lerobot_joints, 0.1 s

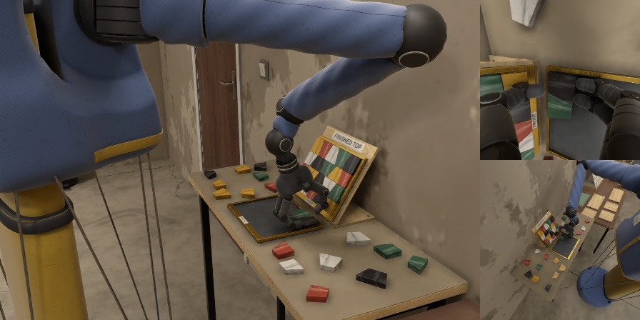R joints 83 48 -125 128 -60 -47 4, 550 -290 31, 32 -11 -94, -89 32 -34, 50, tips 0 -36 160, 15 36 162, -15 36 162. Torso joints 842. Base. Camera -412 -1162 669, 60 73 -33, 76 -64 -4
{"j1.pos": 83.4, "j2.pos": 48.2, "j3.pos": -125.2, "j4.pos": 127.6, "j5.pos": -60.3, "j6.pos": -46.9, "j7.pos": 3.8, "grip.pos": 33, "thumb_x.pos": 0.0, "thumb_y.pos": -36.3, "thumb_z.pos": 159.9, "index_x.pos": 15.2, "index_y.pos": 35.7, "index_z.pos": 161.6, "middle_x.pos": -15.2, "middle_y.pos": 35.7, "middle_z.pos": 161.6, "t1.pos": 841.9, "forward.pos": 0.0, "left.pos": 0.0, "turn_left.pos": 0.0}

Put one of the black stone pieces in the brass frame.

{"j1.pos": 85.2, "j2.pos": 48.9, "j3.pos": -123.6, "j4.pos": 128.0, "j5.pos": -62.1, "j6.pos": -37.7, "j7.pos": 4.4, "grip.pos": 32, "thumb_x.pos": 0.0, "thumb_y.pos": -35.8, "thumb_z.pos": 160.6, "index_x.pos": 15.2, "index_y.pos": 35.7, "index_z.pos": 161.8, "middle_x.pos": -15.2, "middle_y.pos": 35.7, "middle_z.pos": 161.8, "t1.pos": 841.9, "forward.pos": 0.0, "left.pos": 0.0, "turn_left.pos": 0.0}
